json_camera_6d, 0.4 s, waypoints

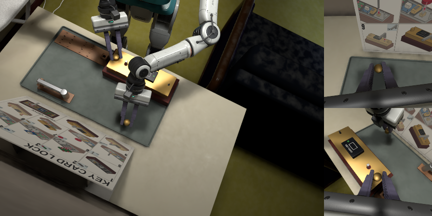R -191 -216 1023, 3 76 65, -94 25 -24, 26. L -143 57 1005, -25 76 61, -96 -25 -9, 26. Base. Camera 1044, 16 -30 -94
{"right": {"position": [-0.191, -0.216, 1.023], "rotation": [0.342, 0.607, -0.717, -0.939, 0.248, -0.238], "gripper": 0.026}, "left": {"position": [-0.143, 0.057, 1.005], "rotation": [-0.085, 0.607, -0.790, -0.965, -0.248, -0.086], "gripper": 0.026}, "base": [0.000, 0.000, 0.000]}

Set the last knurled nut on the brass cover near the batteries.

{"right": {"position": [-0.192, -0.216, 1.025], "rotation": [0.342, 0.613, -0.712, -0.939, 0.246, -0.239], "gripper": 0.016}, "left": {"position": [-0.024, -0.056, 0.993], "rotation": [-0.087, 0.611, -0.787, -0.965, -0.249, -0.087], "gripper": 0.016}, "base": [0.000, 0.000, 0.000]}
